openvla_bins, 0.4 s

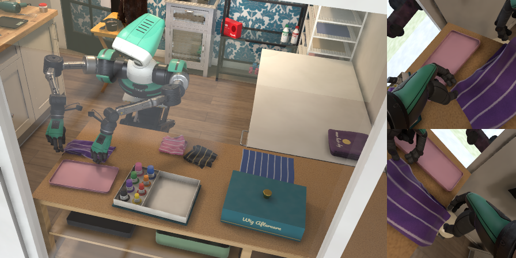R -629 80 1799, -5 76 65, -1 65 -76, 39, tips 15 20 124, 24 74 125, 6 74 125, -10 40 66, -22 39 59. L -432 132 1746, -3 69 72, 45 -64 63, 17, tips 15 -31 124, 24 -63 125, 7 -62 125, -10 -41 66, -21 -39 59. Base. Camera 1993, 7 -80 -59

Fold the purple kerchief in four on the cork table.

125 126 128 129 131 130 109 128 126 128 128 130 128 128 130 128 128 128 128 128 128 128 129 126 126 127 129 128 43 128 128 128 128 128 128 128 128 128 128 128 128 128 128 128 128 128 128
